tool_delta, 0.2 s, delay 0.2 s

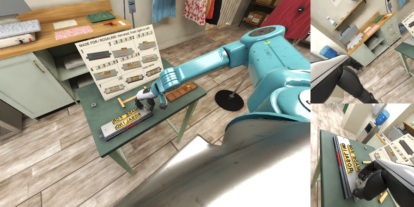R -47 477 349, 1 100 1, -94 1 33, 34, tips 15 22 125, 24 71 125, 6 71 125. L -551 99 59, 0 100 0, 61 0 -79, 96, tips 15 12 123, 21 -106 124, 4 -106 125. Base. Head -38 52. Camera 519, 0 79 62, 100 0 0

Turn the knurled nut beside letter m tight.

R499500500500500446501t500500500i500500500m500500500 L500500500 B500500500 E501500
